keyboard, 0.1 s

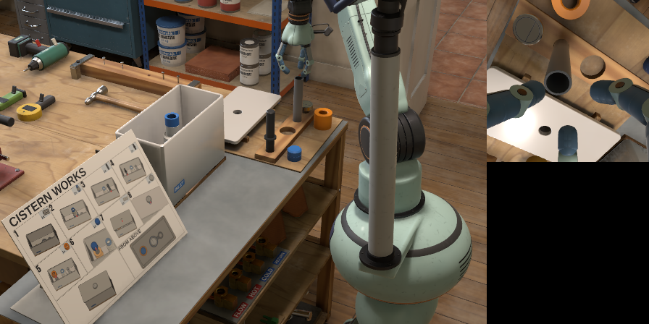R 154 956 1965, 0 100 -1, -41 -1 -91, 43, tips 0 -30 147, 26 15 147, -26 15 147. Base. Camera 1162, 0 55 84, 100 1 0

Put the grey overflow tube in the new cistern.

> d1 w2
